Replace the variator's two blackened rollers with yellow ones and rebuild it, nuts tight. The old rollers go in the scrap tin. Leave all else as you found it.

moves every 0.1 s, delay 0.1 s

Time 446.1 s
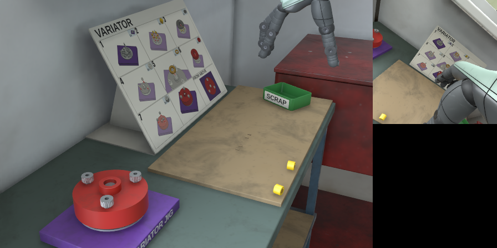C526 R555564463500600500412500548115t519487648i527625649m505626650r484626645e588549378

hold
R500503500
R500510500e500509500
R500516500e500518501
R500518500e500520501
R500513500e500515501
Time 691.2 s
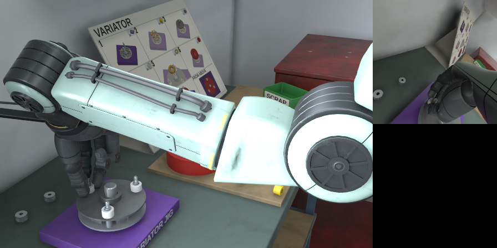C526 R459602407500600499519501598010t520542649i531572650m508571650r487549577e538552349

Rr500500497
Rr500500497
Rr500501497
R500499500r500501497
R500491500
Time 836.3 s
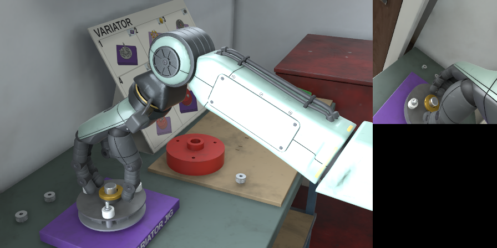C526 R469600402500600500411500546047t520524649i531588650m508591649r487548578e568565347

R505473507m500497500
R514481521500502500500m499496500
R523490533500503500500
R529496540500503500500
R531498543500503500500i500499500
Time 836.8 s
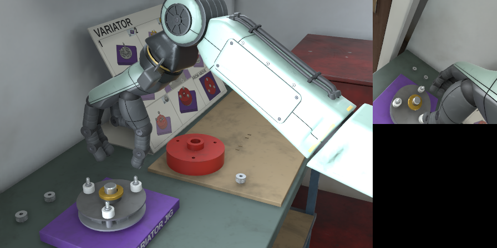C526 R475589410499600500412499548046t520524649i531588650m508589650r487548579e567564350

R531500544500503501500t500505500i499497500m500498500r500500499
R530500544501503501500t499501500i500499500m500499500r500500501
R531500544501504500500t500503500i500498500m500498500r500500501
R531501543501504500500t500499500i500501500m500499500r500500501
R530505542501503500500t500499500m500500499
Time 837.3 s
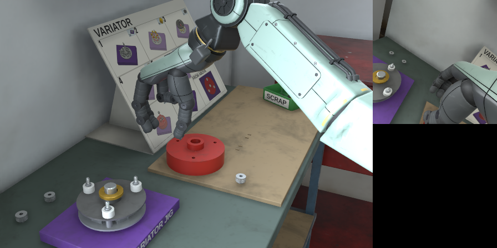C526 R492588434498600501415498553042t520526649i531586650m508587650r487548580e570563358

R526511537501503500500m500501500
R520520527501504500500
R512524516501503500500
R505522507501502500500
R501515502
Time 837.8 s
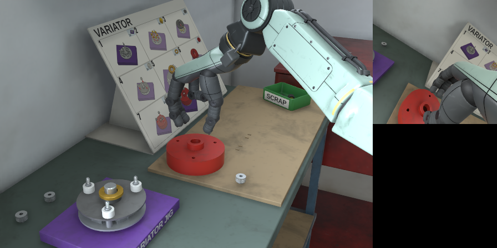C526 R505596452497600501418497558043t520525649i531587650m508588650r487548580e573562364

hold
hold
hold
R500504500
R500507500
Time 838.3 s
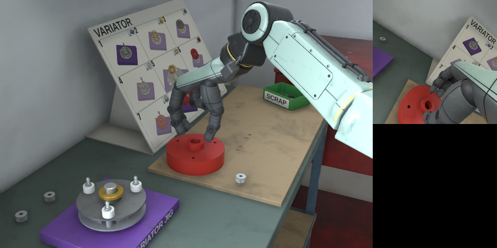C526 R505600452497600502419497558043t520525649i531587650m508588650r487548580e573562363

R500510499
R500510499
R500509500
R500508500
hold
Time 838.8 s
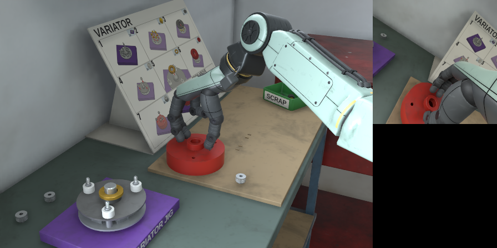C526 R505605452497600502419497558043t520525649i531587650m508588650r487548580e574562362

hold
Rt500501500i500498500m500498500
Rt500505500i500495500m500495500
Ri500495500m500495500
Ri500495500m500495500
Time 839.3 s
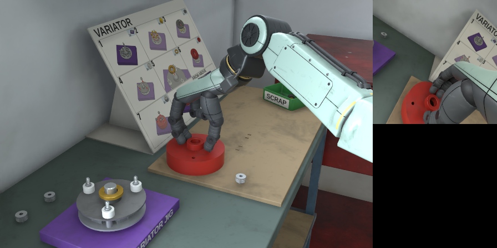C526 R505606452498600502419497558039t519526649i531584650m508585650r487548580e574562362

Rt500504500i500495500m500495500
Rt500504500i500495500m500499500
Rt500505500i500499500
Rt500505500i500501500
Rt500505500
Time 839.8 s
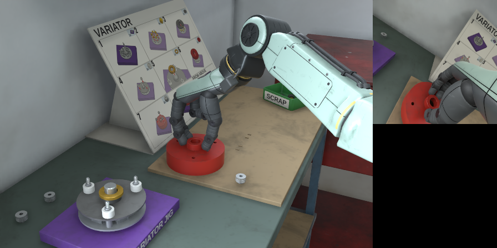C526 R505605452497600502419497558031t520531649i531580650m508582650r487548580e573562362

Rt500504499i500496499m500497499
Rt501512497i499491498m500493498r500500497
Rt502520494i498487497m499489496r500500496
Rt502522493i498487496m499489496
Rt502523493m499489496r500500496
hold
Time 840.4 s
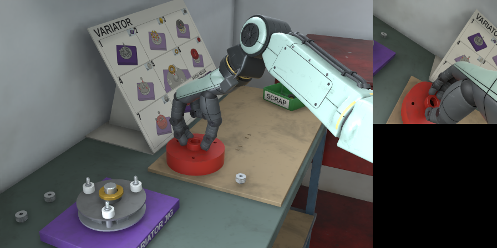C526 R505606452497600502419497558027t519533648i531579650m508580649r487548577e574562362

Rt502522494r500500497
Rr500501497
hold
R500499500r500501497
R500496500
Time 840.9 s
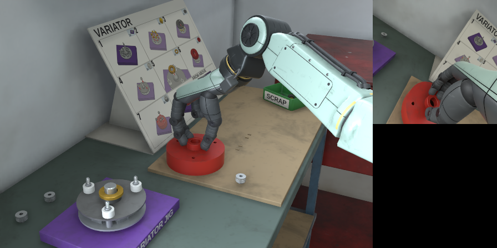C526 R505606452497600502419497558027t519533648i531579650m507580649r487549572e574562362

R500493501r500501497
R500492501
R500494500
Rr500502499
hold
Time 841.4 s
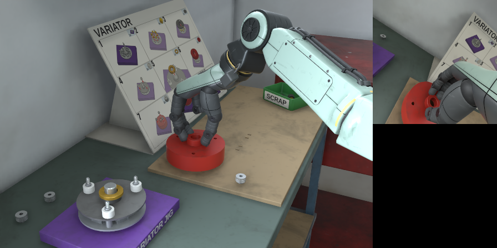C526 R505603452497600502419497558027t519533648i531579650m507580649r487550568e573562363

hold
R500495500
R501491500
R501488500
R500488500
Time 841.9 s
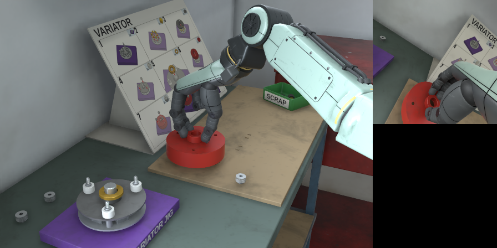C526 R505601452497600502419497558027t519533648i531579650m507580649r487552568e573562363

R500488500
R500490499
R500494500
hold
hold
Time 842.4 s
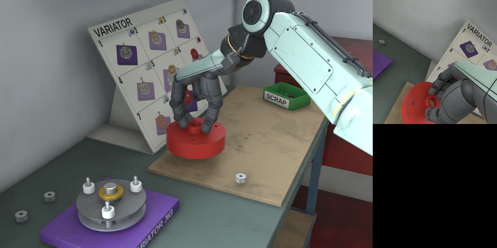C526 R505596452497600502419497558027t519533648i531579650m507580649r487552568e573562364

hold
R499488498
R497476495500499500500
R491470488500497500500
R484471478500496500500
R477479468500496500500
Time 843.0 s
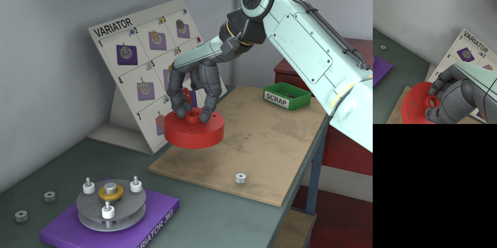C526 R503588450497600502418496557027t519533648i531578650m507580649r487552568e572561365

R472490460500497500500
R470496457499497500500
R469499456499497500500
R470500457500497500500
R470500457500496500500
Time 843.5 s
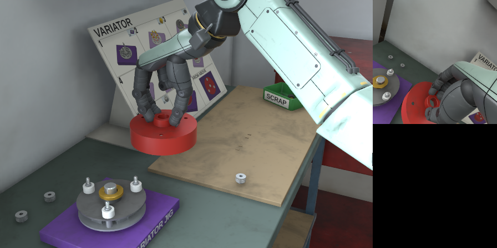C526 R488582428497600502414497552027t519533648i531578650m507580649r487552568e568563357

R470500457499496500500
R471501459499497501500
R475504464500497501500
R480508472500497500500
R489513484
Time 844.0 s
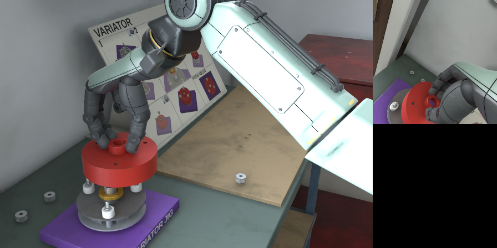C526 R472583406497600502411497546027t519533648i531578650m507580649r487552568e566564350

R497515495
R501512500
R501508501
R500504501
hold
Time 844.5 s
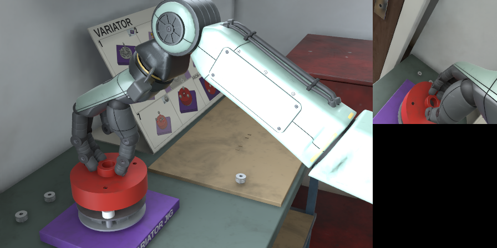C526 R469590402498600502411497545027t519533648i531578650m507580649r487552568e567564348

R500499500
hold
hold
hold
R500503499
R500506499500499500500
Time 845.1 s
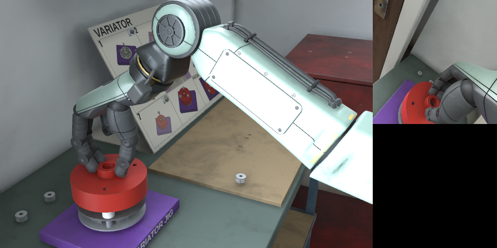C526 R469590402497600502411497545027t519533648i531578650m507580649r487552568e567564347

R500509500
R501510500
R501510500
R500510500
R500509500
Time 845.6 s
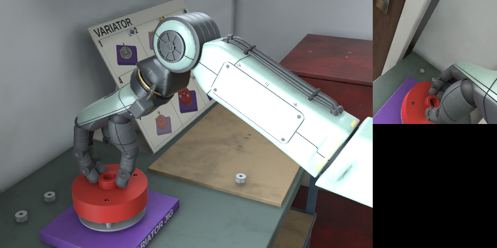C526 R469596402497600501410497544027t519533648i531578650m507580649r487552568e568565347

R500507499
hold
R500501500
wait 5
R501501501
hold
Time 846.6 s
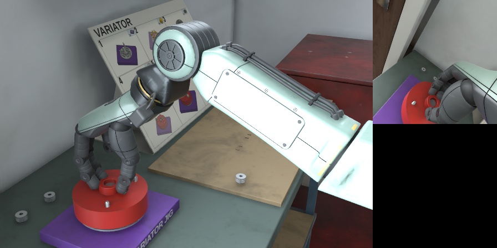C526 R469598402497600501410497544027t519533648i531578650m507580649r487552568e569565346

hold
R500501500500498501500
R500501500500497501500
hold
hold
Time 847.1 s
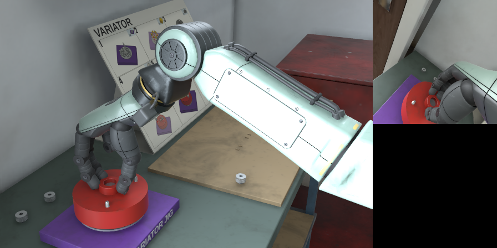C526 R469598402497600501409496542027t520533648i531579650m507580649r487552568e569565346

hold
R500501499
hold
Rt500522493m501490497
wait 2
Rt500511497i499494498m500495498
Rt500499500i500499500m499500500
Ri500501500
Rt500499500m499500500
Rt500499500i500501500m500501500
hold
Rt500494500i500505500m500505499r500500501
Rt500490500i500507500m501508499r500498505
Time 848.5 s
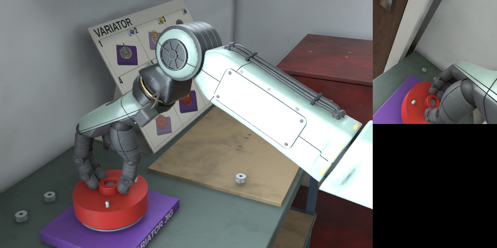C526 R469598402497600501409496542031t520532648i531581650m507582650r487552568e569565346

Rt500489500m501507500r500499506
Rt500491501m501503501r500499506
Rt500494501m500499501r500499506
Rr500498505
R500498500r500498504
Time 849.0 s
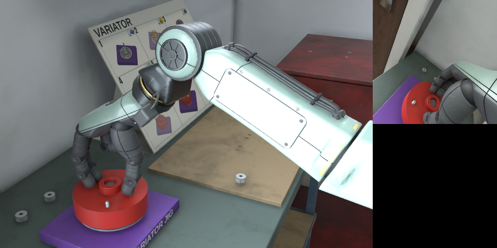C526 R469598402497600501409496542047t519522649i531588650m508589650r487550575e569565346

R500492499
R499485500t500499500
R500479500t500503500r500500501
R493480504t500504500
R479487512500502499500
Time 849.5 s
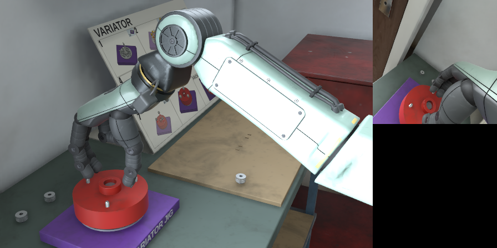C526 R469592402496600501409496542049t519520649i531588650m508588650r487548579e568565347

R466494518500503498500
R459498522499503499500
R457501524499504500500t500504500i500496500m500496500
R457504523500504500500t500506500i500495500m500494500
R462514520501504500500i500495500
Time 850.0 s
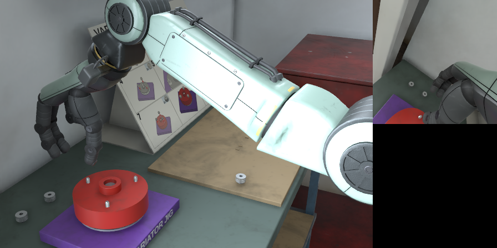C526 R452589412499600500412499547044t520524649i531587650m508587650r487548580e551557357

R471528516501504500500t500506500i500495500m500495500
R481536510500504500500t500503499i500499500m500498499
R491535505500503501500t500510498i499495499m500495498r500500498
R498530501501503501500t500502500i500498500m500499500r500499500
R501522500501502501500t500506498i500496499m500497499r500500499
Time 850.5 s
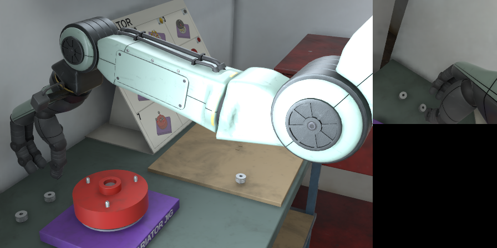C526 R438603419501600499415501552029t520532648i531581650m508580649r487548579e539549363

R501514499t500497501i500501501m500501501r500500501
Ri500501500
R500502500
hold
hold
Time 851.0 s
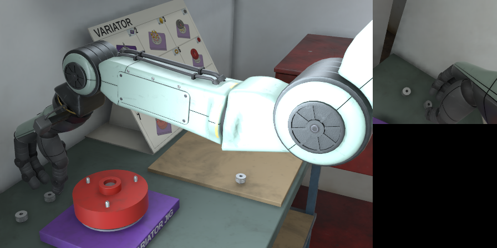C526 R438610419500600500416500554027t520533649i531580650m508579650r487548580e539550363

R500503500
R500507500
R500510500
R500510500
R500509500
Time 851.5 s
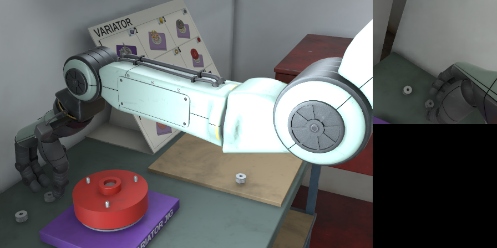C526 R438613419500600500416500554028t520533649i531580650m508579650r487548580e539550363

R500507500
R500505500
hold
hold
Rt500502500i500499500m500498500
Rt500506500i500496500m500495500
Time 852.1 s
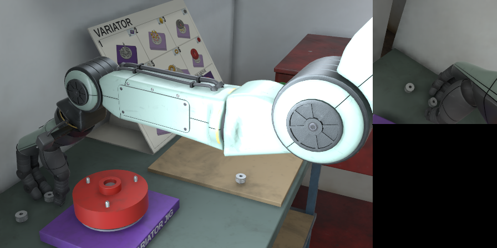C526 R438616419500600500416500554028t520533649i531580650m508579650r487548580e539550363

hold
Rt500505500i500496500m500495500
Rt500505500i500496500m500495500
Rt500504500i500496500m500495500
Rt499500500i500496500m500499500
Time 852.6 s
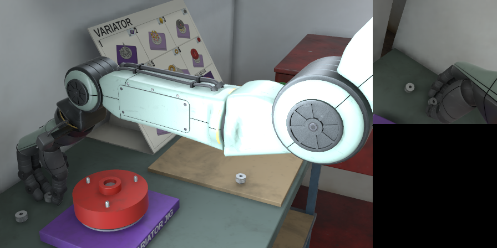C526 R438616419500600500416500554015t520539649i531574650m508573650r487548580e539550363

Ri500496500m500500499
Ri500496500
Ri500498500
Rt501509498i499498499m500496499r500500499
Rt502515496i499496498m500493498r500500496
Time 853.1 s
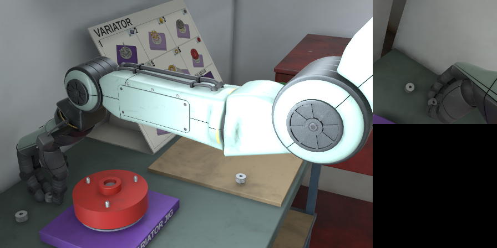C526 R438616419500600500416500554014t519538649i531570650m508573650r487548580e539550363

Rt502516496i499495498
Ri499494498m499493497r500500496
Rt501513496r500500497
Rm499492497r500500497
Rr500500497
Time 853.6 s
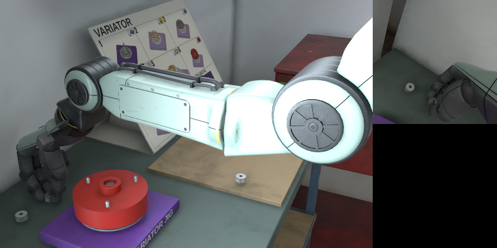C526 R438616419500600500416500554010t520542649i531570650m508572650r487548574e539550363

R500498500r500501497
R500492500
R500485500500499500500r500501497
R500478500500493500500
R500474500500486500500
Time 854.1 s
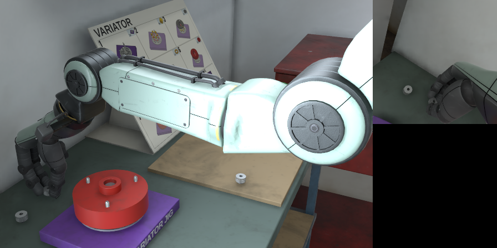C526 R438611419500600500415500552010t520542649i531570650m508572650r487550570e539550363

R500472500500482500500t501513496i499494498r500501498
R501473500499482500500t501515495i499493498m500491496r500502499
R503475498499482500500t501517494i498492497m500490495
R505478497500482500500t501518494
R506481495500482500500
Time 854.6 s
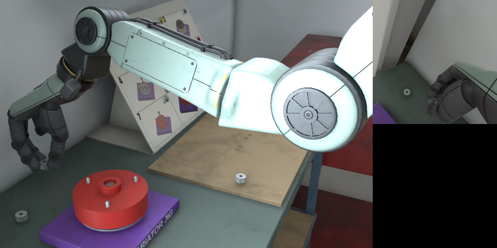C526 R439597418499600501402499522010t520542649i531570649m508572650r487551568e540548367

R508483493499482499500
R511486491499482499500
R513489489499482500500
R515493487499482500500
R517495486499482499500
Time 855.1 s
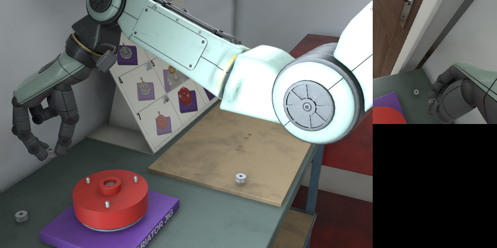C526 R444589413499600501401499487010t520542649i530570649m508572650r487552568e541548370

R519497484499482499500
R521500483499482499500
R521501482499482499500
R521500482499482499500
R521500482499482499500
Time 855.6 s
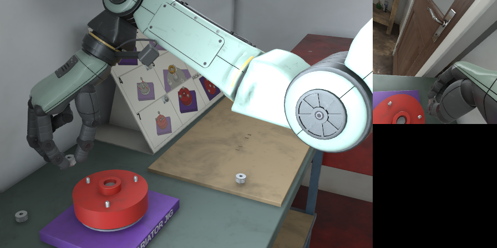C526 R455588404499600501411500454010t520542649i530570649m508572650r487552568e544550369

R521502482499482499500
R520503483499482499500
R519504484499482499500
R517506486500482499500
R514509487499482499500
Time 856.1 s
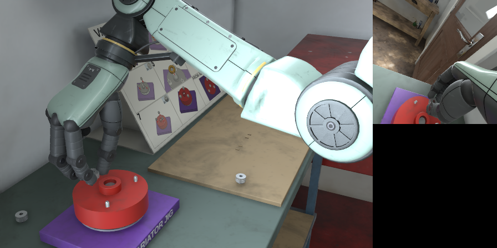C526 R466589395500600501432500427010t520542649i530570649m508572650r487552568e547552368

R510512490499484499500
R507512494500487500500
R504508498500492500500t499515495i499494498m500491496r500500499
Rt499512496i500495499m500492497
R500500500
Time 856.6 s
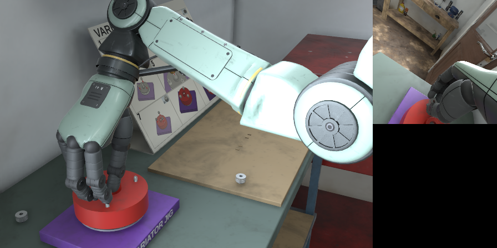C526 R470594391499600500451500413010t519542649i530570649m508572650r487552567e547552367

hold
Ri499496498
R501503500
R501507500
R501508500
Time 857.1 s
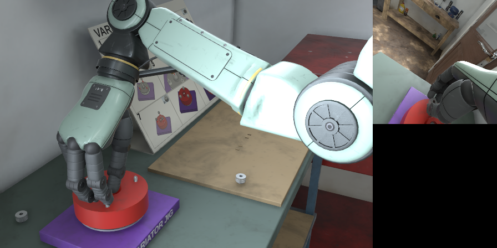C526 R470595391500600500450500413010t519541649i531569649m508572650r487552567e547552367

R500507500
hold
R500502500t501513496
Rt501515495i499495499m499491496
R500502500t501517494i498494498m499490495
R500502500500501499500t501518494i498493498m499489495
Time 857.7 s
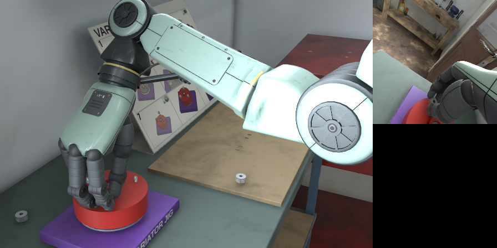C526 R470597391499600500450500413010t519541648i531569649m508572650r487552567e547552367

R500502500500508499500
R500502500500518500500
R500502500500530500500
R500502500500539500500
R500502499500542500500
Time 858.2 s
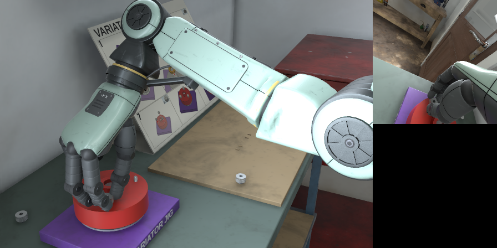C526 R470597391500600500429500429009t519542648i530569649m508571649r487552567e553556363

R500502499500542501500
R500502500501540501500
R500502500501537500500
R500502500500535500500
R500502500500534500500
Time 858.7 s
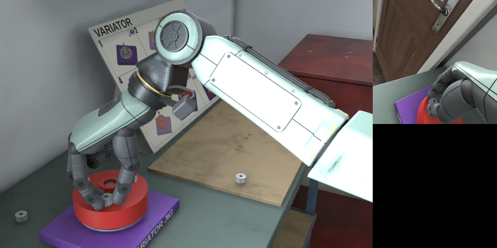C526 R470597390500600500400500498009t519542648i530569649m507571649r487552567e567564349

R500502500501533500500
R500502500501528500500t500509498i499496499m500495498
R500502500501521500500t499500500i500499500m500499500
R500502500500508500500t500499500i500501500m500501500
R501502500500493500500
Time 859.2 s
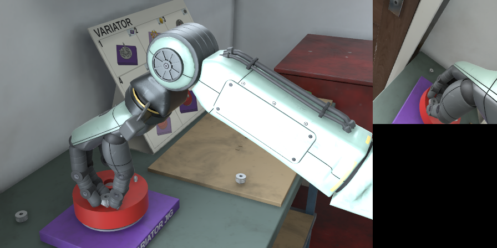C526 R470597390500600500414500550011t519541649i531569650m508572649r487552567e571566342

R501502501500481500500t500500499i500501500m500501500
R501501501500473500500t500499500i500501500m500501500
R500500501500469500500t500497500i500503500m500503500
R500500501500467500500m500504500
R500499501500465500500m500502500
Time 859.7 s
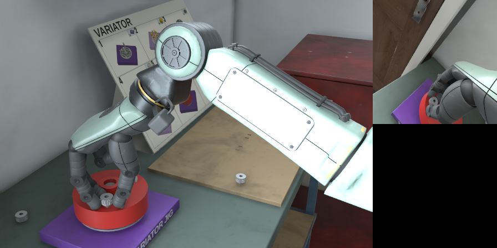C526 R470598391500600500401500516015t519539648i531572650m507574649r487552567e570565345

R500499501499464500500i500501500m500499500r500499502
R499499501499462500500i500501500m500499500r500498506
R499499501499460499500t500502500i500499500m501500500r500497513
R499499501500458499500t500505500i500496500m501497500
R499499501499459500500m501496500
